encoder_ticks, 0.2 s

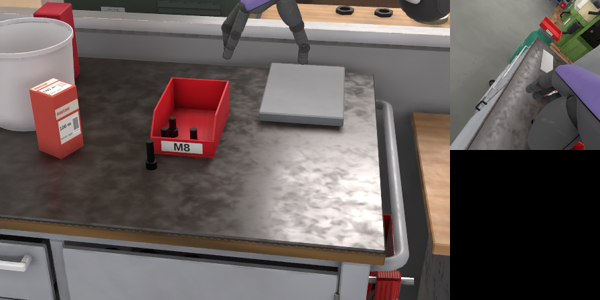R joints -39 56 77 -62 -115 92, 510 423 1336, 0 0 -100, 100 0 0, 93, tips 15 -10 122, 21 103 119, 4 105 123, -13 105 119, -28 102 98. Torso joints 507. Base. Camera 416 1378 1735, 14 -85 -51, -99 -16 -1
1606,2687,2920,1341,738,3100,93,15,-10,122,21,103,119,4,105,123,-13,105,119,-28,102,98,507,0,0,2048

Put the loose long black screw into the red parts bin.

1605,2688,2923,1348,735,3092,93,15,-10,122,21,103,119,4,105,123,-13,105,119,-28,101,98,493,0,0,2048
